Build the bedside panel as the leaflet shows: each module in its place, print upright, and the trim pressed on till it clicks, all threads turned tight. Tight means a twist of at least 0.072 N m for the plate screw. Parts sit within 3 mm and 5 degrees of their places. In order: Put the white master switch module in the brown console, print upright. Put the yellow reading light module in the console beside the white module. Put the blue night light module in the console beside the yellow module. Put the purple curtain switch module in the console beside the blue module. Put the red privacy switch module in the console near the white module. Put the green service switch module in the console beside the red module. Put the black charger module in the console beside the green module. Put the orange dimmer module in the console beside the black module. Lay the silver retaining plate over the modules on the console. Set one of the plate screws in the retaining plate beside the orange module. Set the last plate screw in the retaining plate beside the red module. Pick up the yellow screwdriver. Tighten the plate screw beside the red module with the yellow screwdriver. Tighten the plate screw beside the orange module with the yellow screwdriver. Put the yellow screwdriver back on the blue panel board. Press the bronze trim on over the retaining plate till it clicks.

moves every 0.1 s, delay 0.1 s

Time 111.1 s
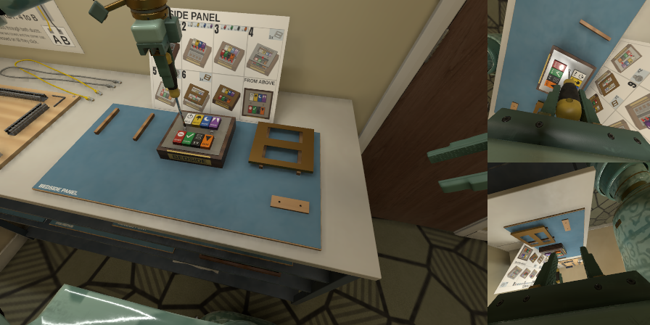C552 R571568295431571515479500402043e633558224 L458568361502600500477500597033e406521309 E512552

L500499500500443500500
L499499500500444499500
L499499500500444499500e501484495
L499499499499443500500
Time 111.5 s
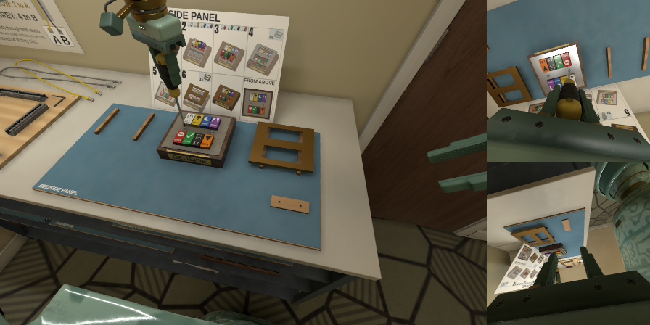C552 R571568295431571515479500402043e632558224 L458568361503600501417502556033e406517308 E512552

L500498499499443500500
L500499500500443500500
L500499500500443500500e502491496
L499499499500443500500e499500499
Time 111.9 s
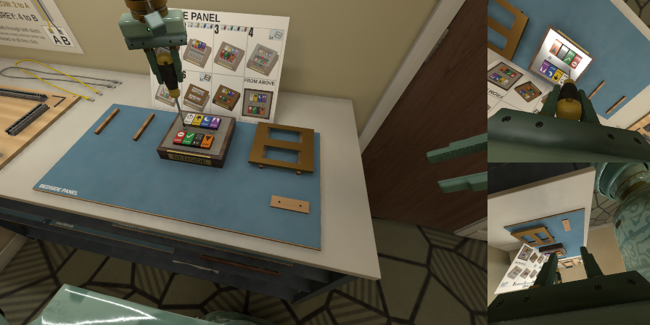C552 R571568295431571515479500402043e632558224 L458568361502600502403502474033e408510307 E512552

L499499499500443500500e498503500
L499499500500447500500
L500499499500467500500
L500499499501489500500
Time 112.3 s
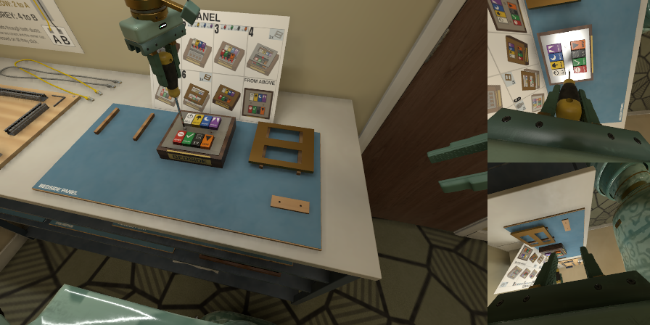C552 R571568295431571515479500402043e632558224 L458568361500600502453502412033e409508306 E512552

hold
L500500500500500500500
hold
hold
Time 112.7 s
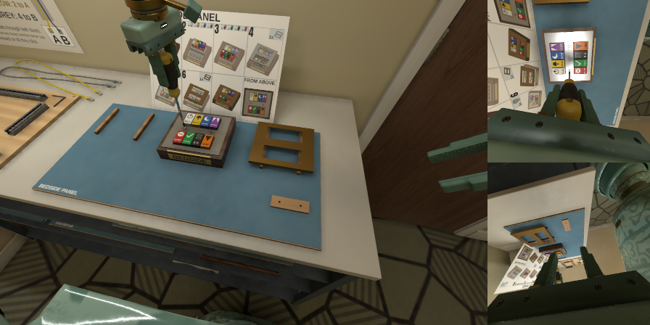C552 R571568295431571515479500402043e633558224 L458568361500600502454502411033e409508306 E512552

hold
L499501499
L499504499
L500507499500504500500
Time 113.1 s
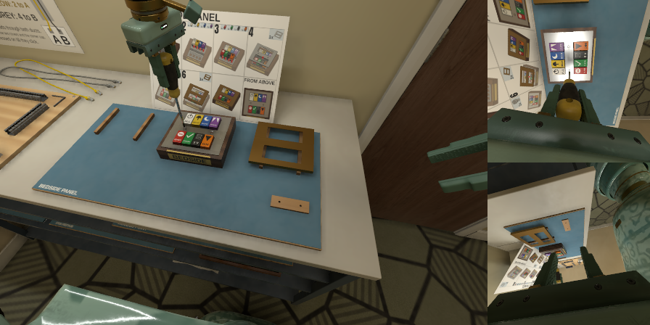C552 R571568295431571515479500402043e632558224 L458569361500600502454502411033e409508306 E512552

L500505499500523500500
L500503499500545500500
L500503500499555500500
L500503500499557500500
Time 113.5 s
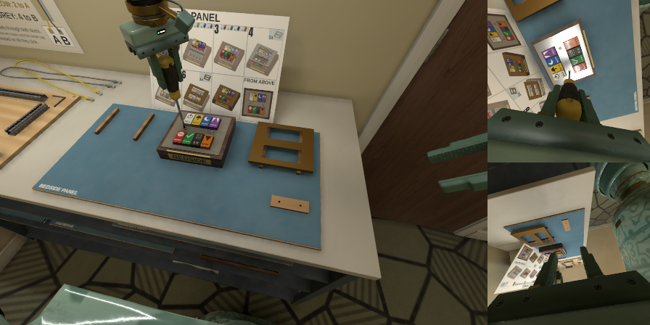C552 R571568295431571515479500402043e633558225 L458570361501600502414502448033e407514308 E512552

L500503499500557500500
L500503499500558500500
L500503499499558500500
L500503500499558500500
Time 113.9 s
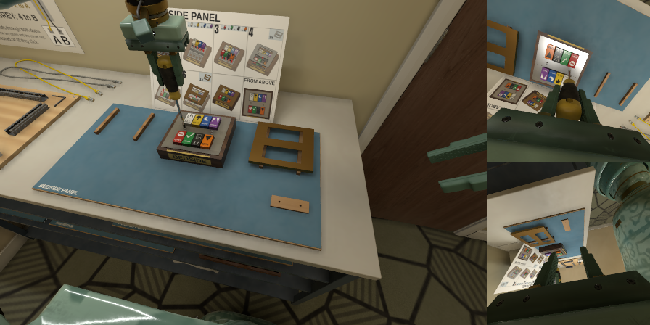C552 R571568295431571515478500402043e632558225 L458570361502600502405501531033e406520309 E512552

L500503499499557500500
L500503499500557499500
L500503499500558499500
L500503499499558499500
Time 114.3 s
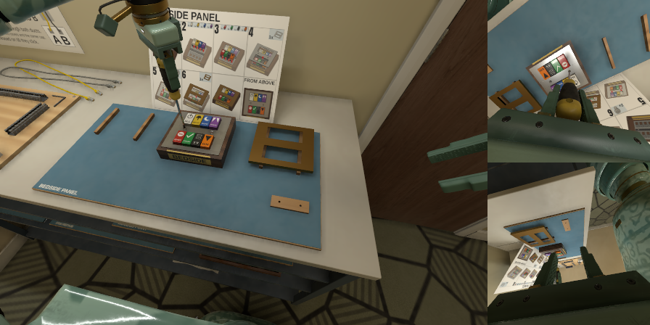C552 R571568295431571515479500402043e633558225 L458570361502600500461500592033e406526311 E512552

L501503499499558500500
L501503499500558500500
L500503499500558499500
L500503499499558499500
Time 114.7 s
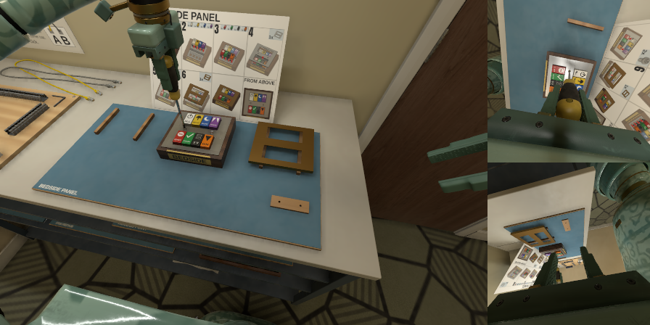C552 R571568295431571515479500402043e632558225 L458570361500600500544500590033e407532312 E512552

L500503499499558499500
L501503499499558499500
L501503499499557499500
L500503499499558499500e502512501
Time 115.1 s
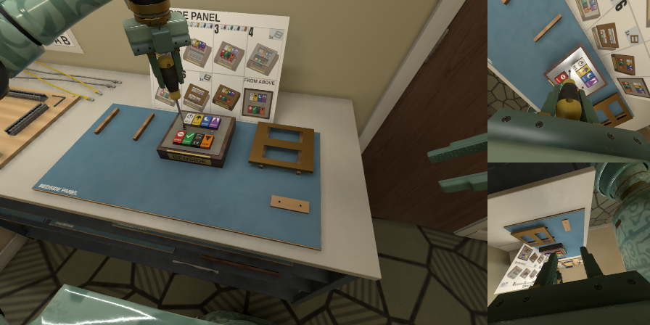C552 R571568295431571515479500402043e633558225 L458570360499600500597501526033e409537313 E512552

L500503500499557499500e500507500
L500503500499554499500e498504499
L501503500499534499500
L501503499499513499500
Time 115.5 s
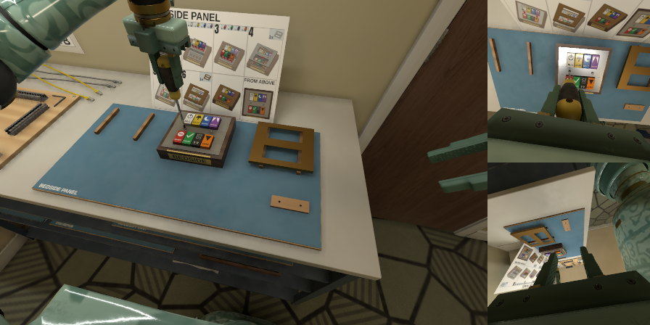C552 R571567295431571515479500402043e632558225 L458570361499600501591502459033e409538313 E512552

hold
hold
L501498499
L501494499499496499500
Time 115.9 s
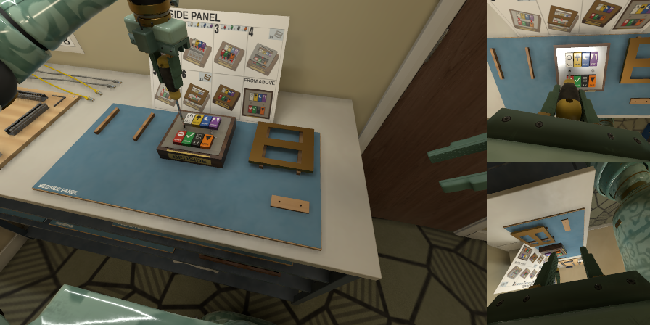C552 R571567294431571515479500402043e633558225 L458570361499600501589502455033e409539313 E512552

L501493499500476499500
L500496499500455499500
L499498499500445499500
L499499500500443500500
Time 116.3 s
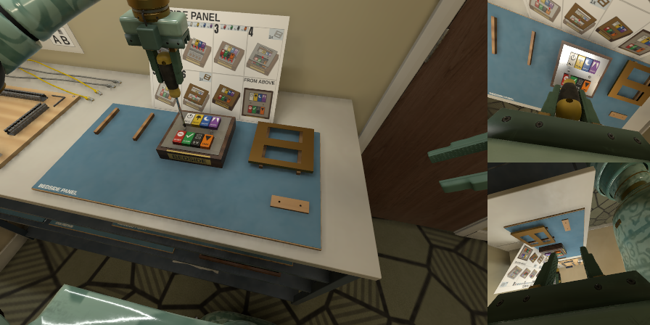C552 R571567294431571515479500402043e632558224 L458568360500600499600500509033e407533312 E512552

L500499500500443500500
L501499499500444500500
L500499499500444500500
L500499500500443500500
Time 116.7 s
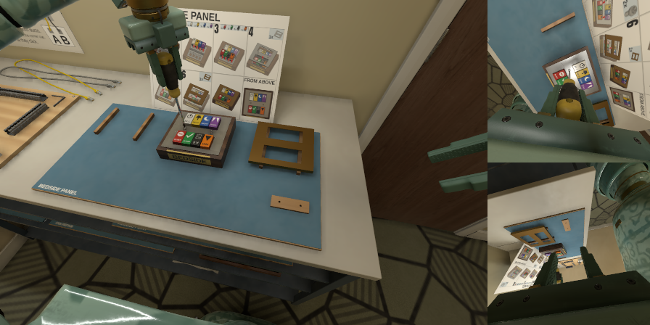C552 R571567294431571515479500402043e632558224 L458568360501600499567500574033e407528311 E512552

L500499500500443499500
L500499500500443500500
L500499500500443500500
L500499500500443500500
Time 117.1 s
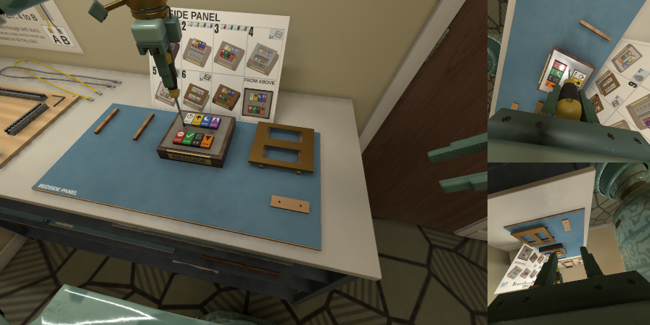C552 R571567294431571515479500402043e633558224 L458568360502600500477501597033e406521309 E512552

L500499499500444500500
L499499500500443499500
L499499500500443499500
L500499499500444500500
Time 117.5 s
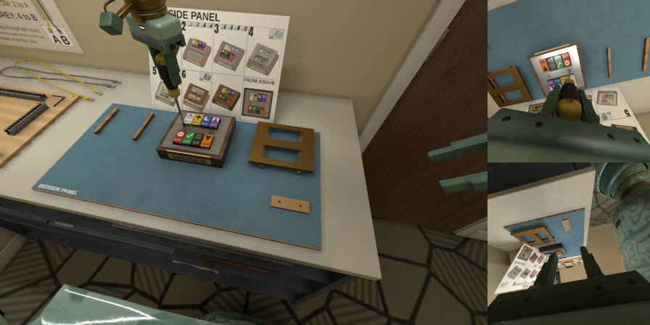C552 R571567294431571515479500402043e633558224 L458568361503600501411502546033e406515308 E512552

L500499499500444500500e506481496
L499499500500443500500
L499498500500443499500e503493499
L499499500500443499500e499501500
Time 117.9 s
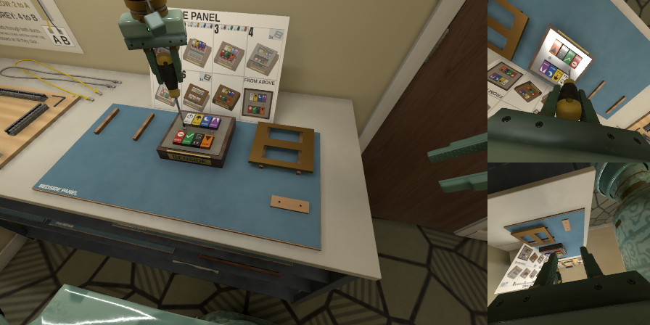C552 R571568295431571515479500402043e632558225 L458568361502600502407502464033e408509306 E512552

L499501500500443500500e499502500
L499502499500447500500
L500504498500467500500
L500506499500492500500
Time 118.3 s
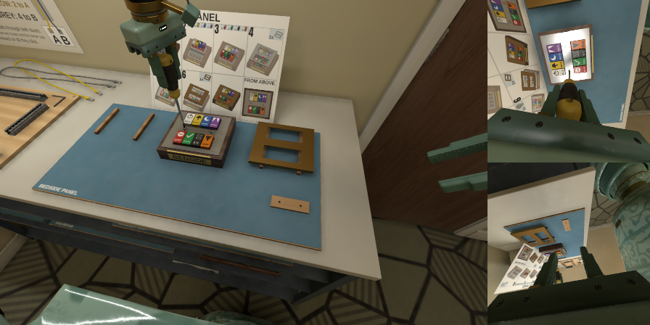C552 R571568295431571515479500402043e632558224 L458569361500600502451502413033e409509306 E512552

L500505500500522500500
L500503500500545500500
L500503500500556500500
L500503500499558500500
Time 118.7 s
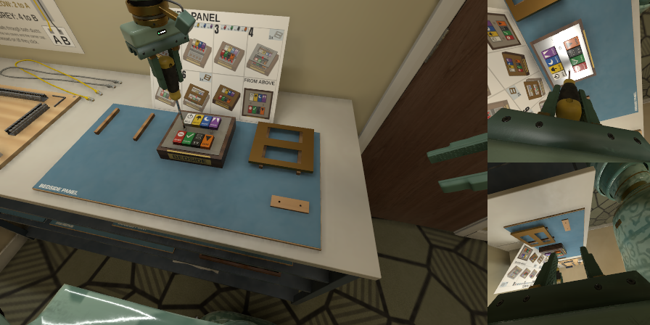C552 R571568295431571515479500402043e632558225 L458570361501600503415502448033e407513308 E512552

L501503500499558500500
L500503499500558499500
L500503499500558499500
L500503499500558500500
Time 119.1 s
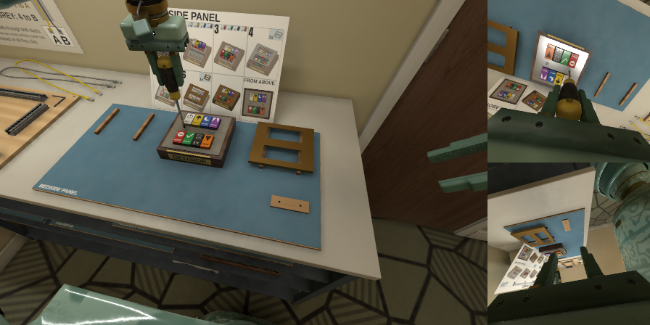C552 R571568295431571515479500402043e632558225 L458570361502600502402501520033e406518309 E512552

L501503499499559500500
L500503499499559500500
L500503499499558499500
L500503499499557499500
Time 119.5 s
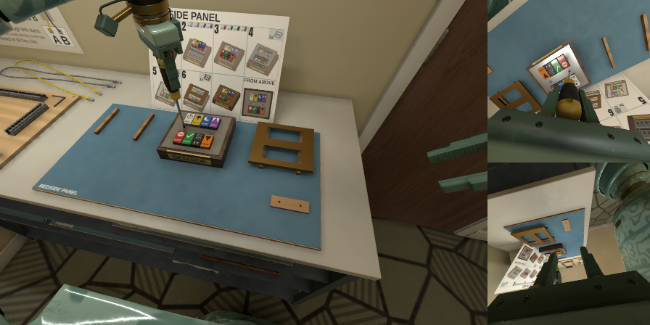C552 R571568295431571515479500402043e632558224 L458570361502600500460500592033e406526310 E512552

L500503499500559499500
L500503499500558499500
L500503499500558499500
L500503499499558500500
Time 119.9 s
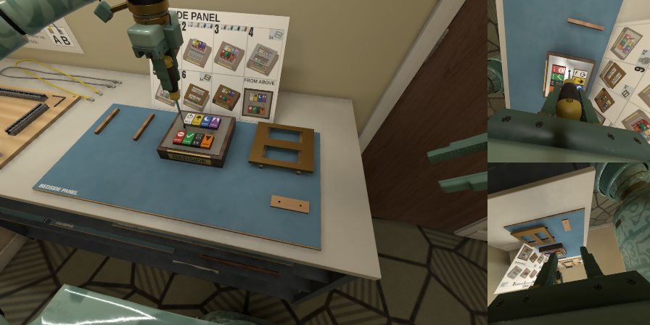C552 R571568295431571515479500402043e632558225 L458570361501600500544500590033e407532312 E512552

L501503499499558500500
L500503499499558499500
L500503499499558499500
L500503499499558499500
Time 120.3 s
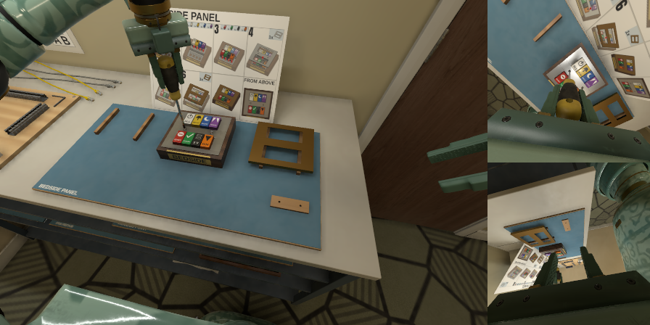C552 R571568295431571515479500402043e633558225 L458570360499600500597501526033e409537313 E512552

L500503499499558499500e500509500
L500503500499555499500e498503499
L500503500499535499500
L501503500499513499500
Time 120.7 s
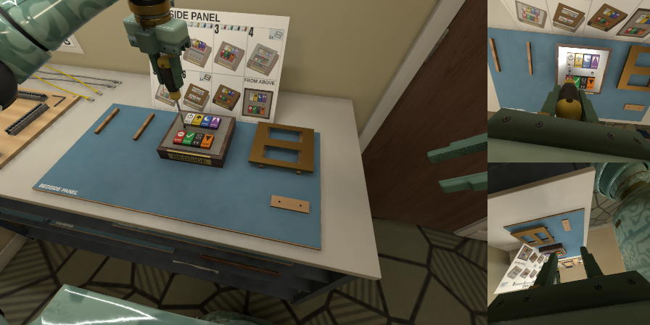C552 R571567295431571515479500402043e633558225 L458570361499600501590502457033e409539313 E512552

hold
hold
L500498499
L500494499500497499500
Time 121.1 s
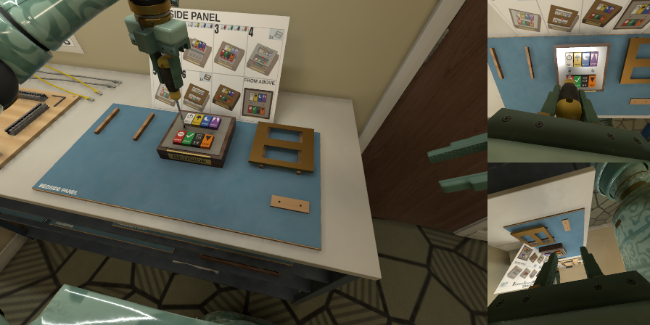C552 R571567295431571515479500402043e633558225 L458570361499600501589502455033e409539313 E512552

L501493499500477499500
L501496499500455499500
L500499499500445499500
L499499500500443500500
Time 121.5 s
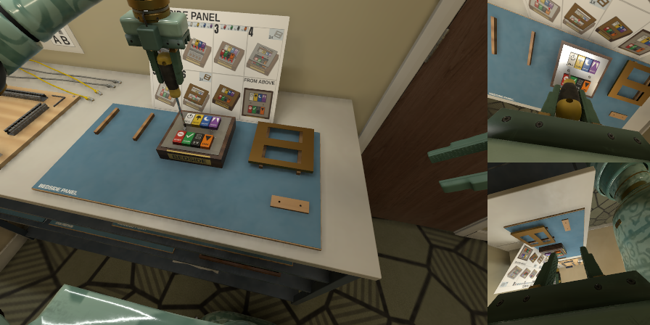C552 R571567294431571515479500402043e632558224 L458568360500600500600500509033e408533312 E512552

L499499500500443500500
L500499499500443500500
L500499499500444500500
L500499500500444500500
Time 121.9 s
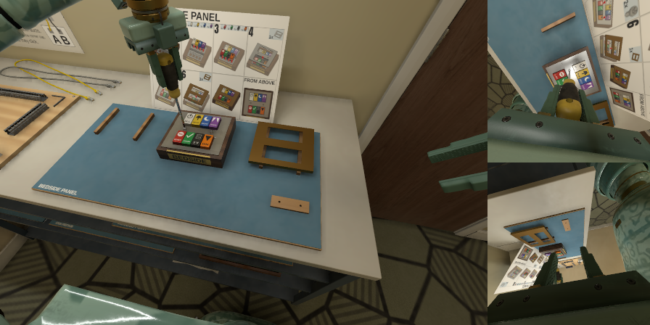C552 R571567294431571515479500402043e632558224 L458568360501600499567500574033e407528311 E512552

L500499500500443499500
L500499500500443499500
L500499500500444500500
L500499500500444500500
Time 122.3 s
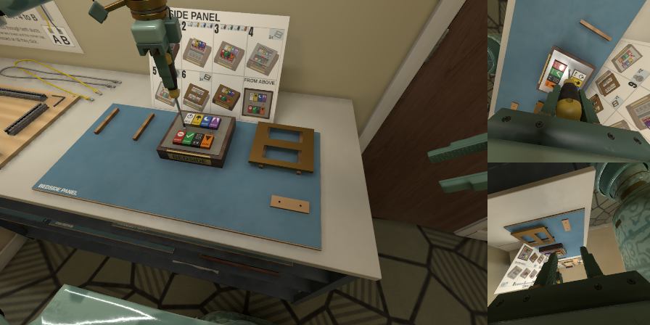C552 R571567294431571515479500402043e633558224 L458568360502600500488500599033e406523310 E512552

L500499499500443500500
L500499499500443499500
L499499500500443499500
L499499500499443500500
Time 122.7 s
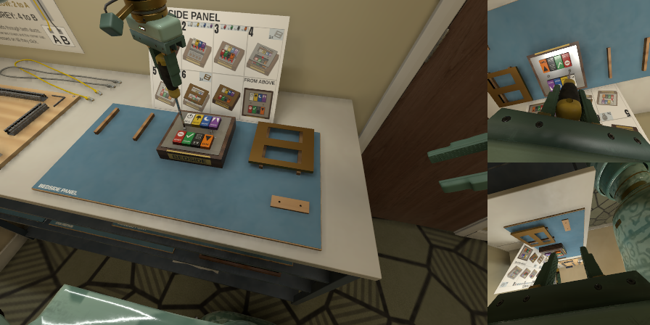C552 R571567294431571515479500402043e633558224 L458568361503600501412502547033e406516308 E512552

L500499500499443500500e505482495
L500499500500443500500
L499498499500444500500e502491497
L499499499500444500500e500500500
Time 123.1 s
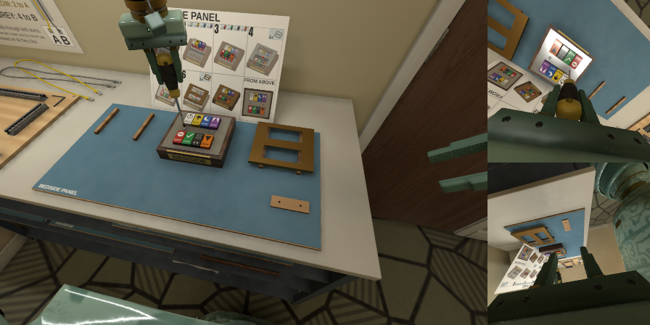C552 R571568295431571515479500402043e632558224 L458569361502600502404502474033e408510307 E512552

L499500500500443500500e499502500
L499502500500447500500
L500504499500467500500
L500506499501492500500
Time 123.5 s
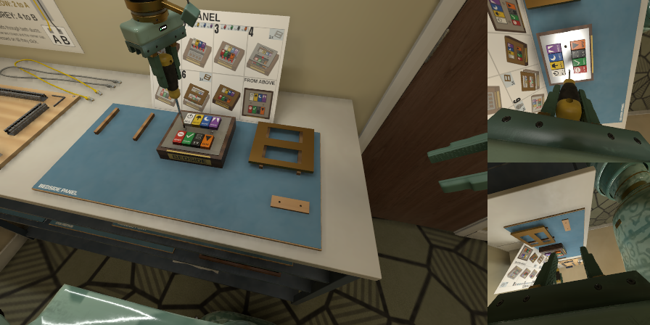C552 R571568295431571515479500402043e632558224 L458570361500600502453502412033e409509306 E512552

L500505499501522500500
L500503500500545500500
L500503500499556500500
L500503500499558500500
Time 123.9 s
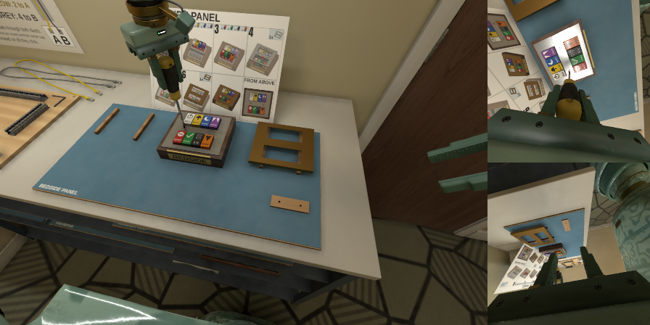C552 R571568295431571515479500402043e632558224 L458570361501600503415502448033e407514307 E512552

L500503499499558500500
L500503499499558499500
L500503499499558499500
L501503499500558500500
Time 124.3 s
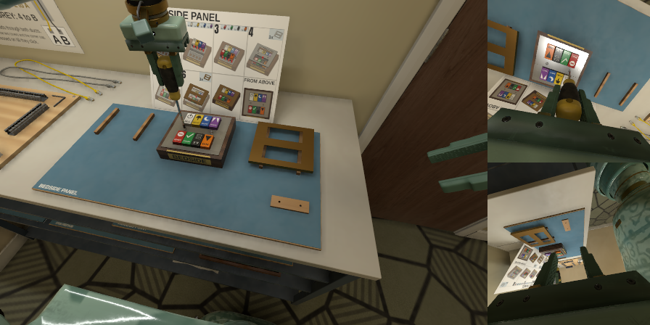C552 R571568295431571515479500402043e633558224 L458570361502600502405501530033e406520309 E512552

L501503499500559500500
L500503499499559500500
L500503499499558499500
L500503499499558499500
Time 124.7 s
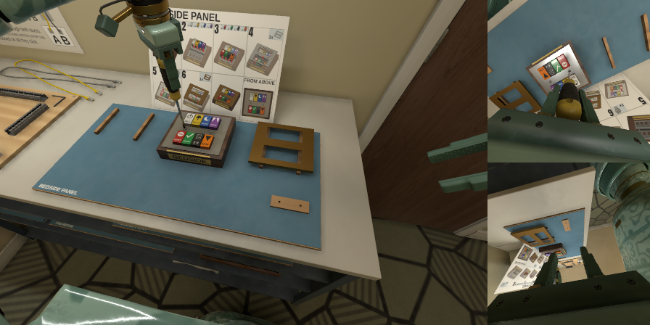C552 R571568295431571515479500402043e632558224 L458570361501600500451500587033e406525310 E512552

L500503499500558499500
L500503499500558499500
L500503499500558500500
L500503499499559500500
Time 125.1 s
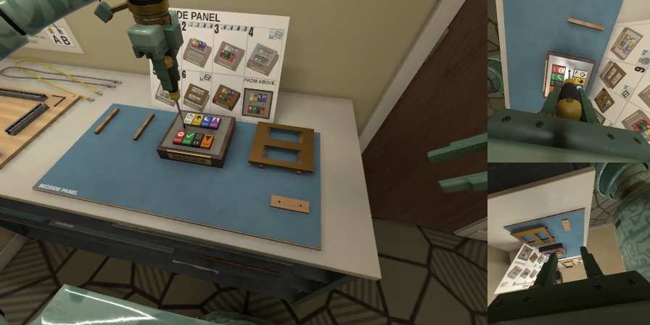C552 R571568295431571515479500402043e632558225 L458570360501600500534500594033e406530311 E512552

L500503499499559499500
L500503499499558499500
L500503499500558499500
L500503499499558499500
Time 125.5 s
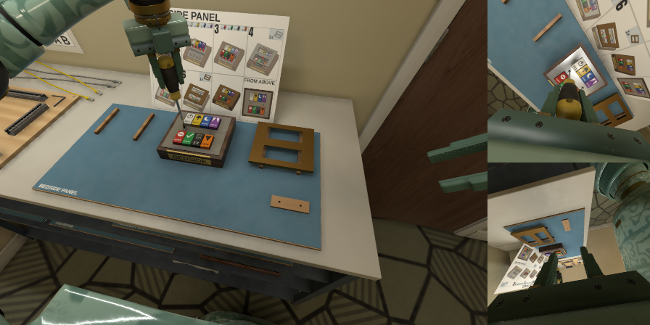C552 R571567295431571515479500402043e633558224 L458570360499600500593501536033e408536313 E512552

L500503500499558499500e502510501
L500503500499554499500e500504500
L500503499500534499500
L501503499500513499500
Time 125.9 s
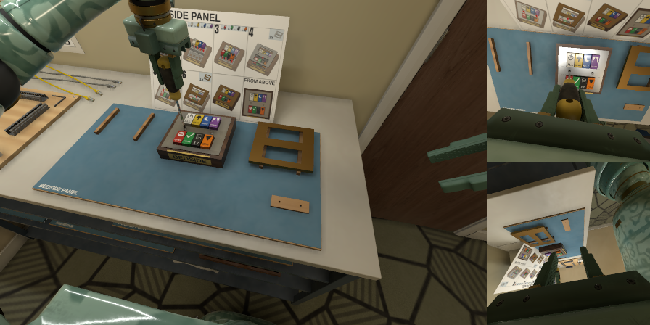C552 R571568295431571515479500402043e633558225 L458570361499600501590502457033e409540313 E512552

hold
L501503500499501499500
hold
hold
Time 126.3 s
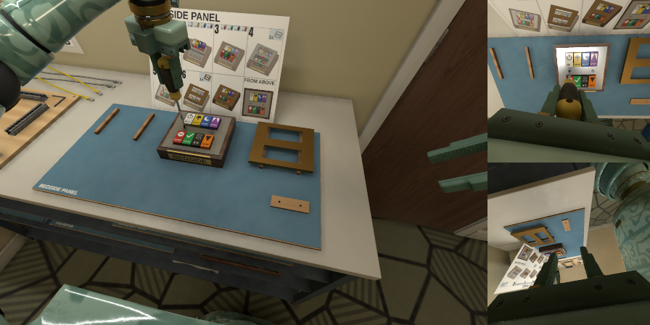C552 R571568295431571515479500402043e632558225 L458570361499600501589502455033e409540313 E512552

L501498499
L501494499500497499500
L501493499500477499500
L500496499500455499500
L499499499500445499500
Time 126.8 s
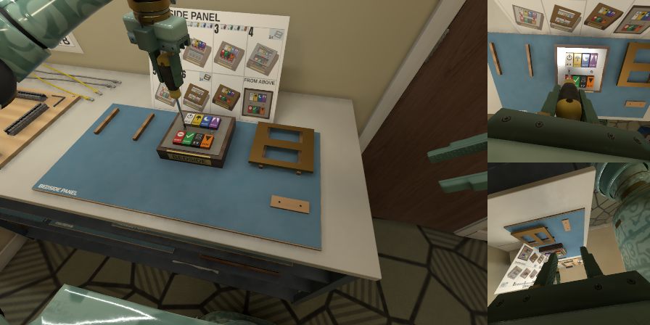C552 R571568294431571515479500402043e632558224 L458569360499600500595501468033e409537313 E512552

L499500500500444499500
L499499500500443500500
L500499500500443500500
L500499499500443500500
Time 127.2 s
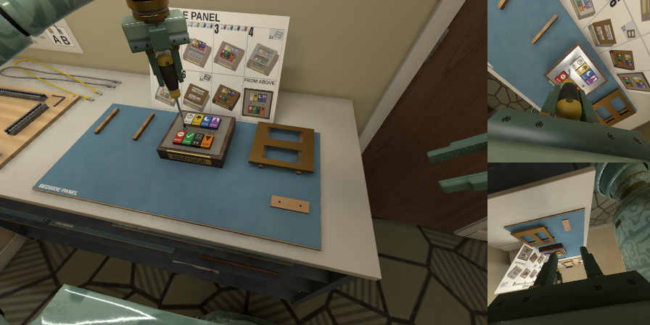C552 R571568295431571515479500402043e633558224 L458569360501600499581500559033e407529311 E512552

L500499499500443500500
L500499500500443499500
L500499500500443499500
L500499500499443500500
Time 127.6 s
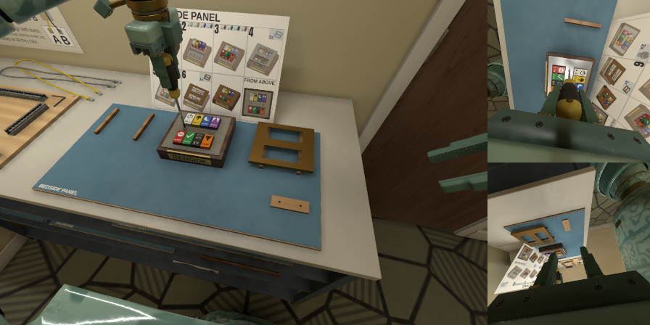C552 R571568295431571515479500402043e632558224 L458569360502600500509500600033e406523310 E512552

L500499500499443500500
L500499500500443500500
L499499499500444500500
L499499499500444499500
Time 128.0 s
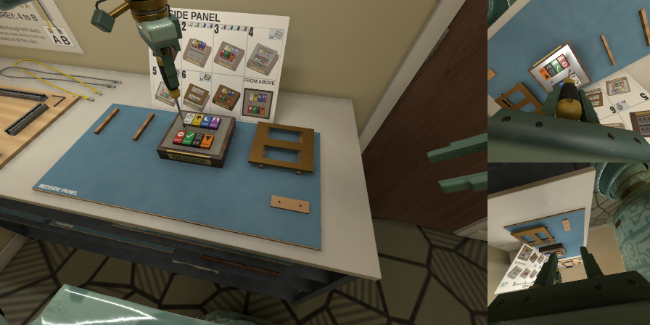C552 R571568295431571515479500402043e632558224 L458569361502600500431501572033e406518308 E512552

L500499500500443499500e502483495
L500499500500443500500
L500498500500443500500
L499499500500443500500e503492498
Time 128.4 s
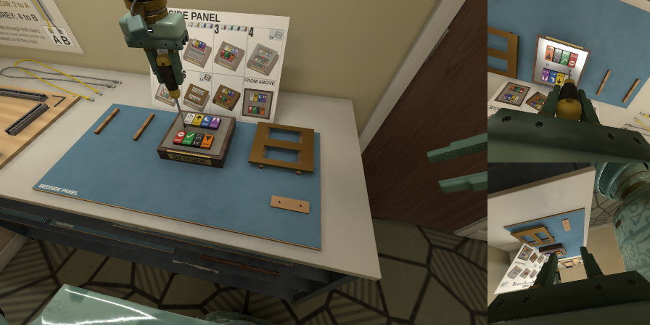C552 R571568295431571515479500402043e632558224 L458569361502600502400502495033e408511307 E512552

L499499500500444500500e502496499
L499499499500444500500e500500500
L500499499500447499500
L500499499500466499500e500500500
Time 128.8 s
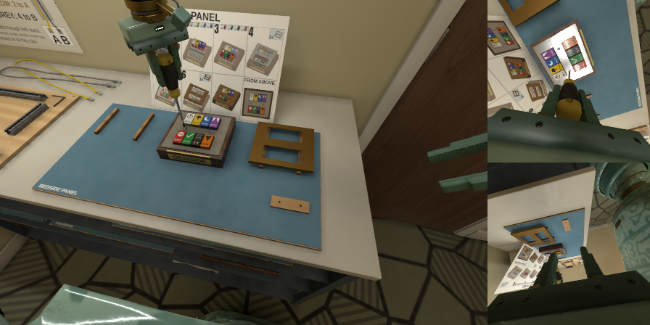C552 R571568295431571515479500402043e632558224 L458569361501600502437502422033e408510306 E512552

L500499499500488500500
hold
L499499500500500500500
hold
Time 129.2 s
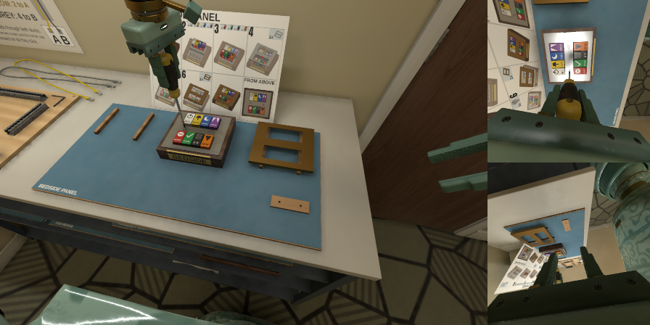C552 R571567294431571515479500402043e632558224 L458569361501600502454502411033e408510306 E512552

L499500500
L498502500
L499504500
L500506499500504500500
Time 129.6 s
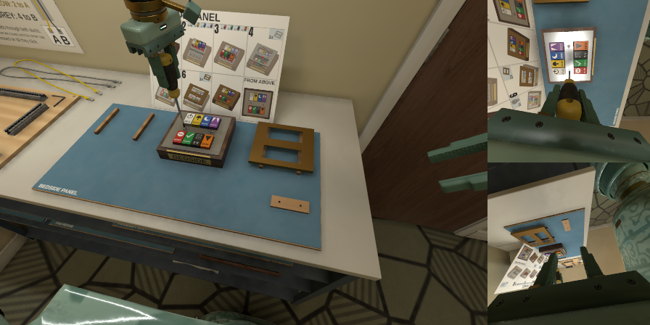C552 R571567294431571515479500402043e632558224 L458569361501600502454502411033e408510306 E512552

L500505499500524500500
L500503500500545501500
L500503501500555500500
L500503501500557500500
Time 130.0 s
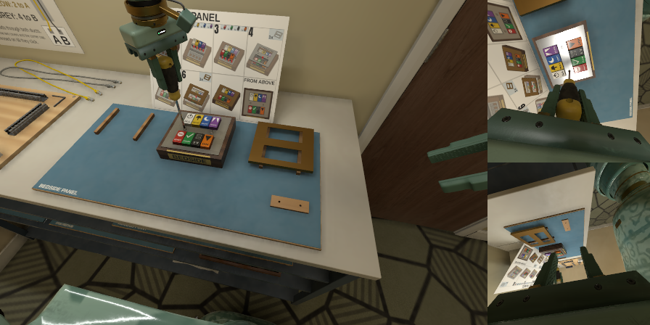C552 R571568295431571515479500402043e632558225 L458570361501600502420502440033e407515308 E512552

L500503500500557500500
L500503500501557500500
L501503500501558500500
L501503500500558500500
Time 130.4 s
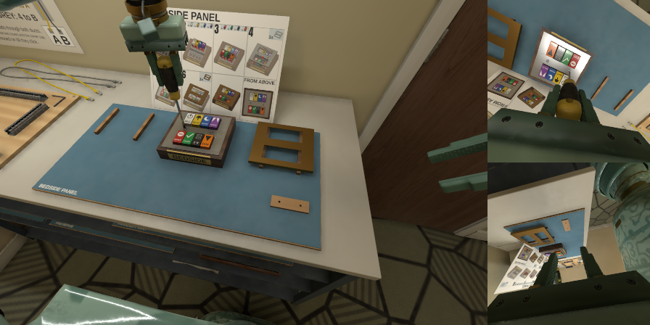C552 R571568295431571515479500402043e632558225 L458570361502600501402502520033e406522309 E512552

L501503500500558500500
L501503499501558500500
L500503499501558500500
L500503499500557499500
